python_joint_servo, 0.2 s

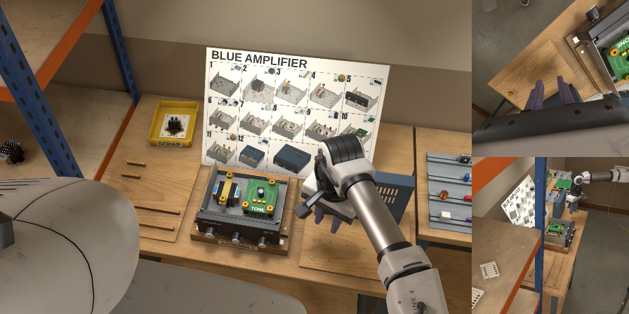R joints 90 95 -90 117 -85 87 52, 614 -228 106, 1 0 -100, 42 91 0, 27. Torso joints 678. Base. Camera 75 -190 961, 61 17 -77, 21 -98 -4
arm.servo_j([1.570, 1.663, -1.569, 2.039, -1.490, 1.525, 0.904])
arm.gripper.move(0.027)
torso.move(0.678)
base.move(0.000, 0.000, 0.000)

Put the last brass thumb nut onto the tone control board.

arm.servo_j([1.608, 1.638, -1.585, 1.976, -1.513, 1.525, 0.358])
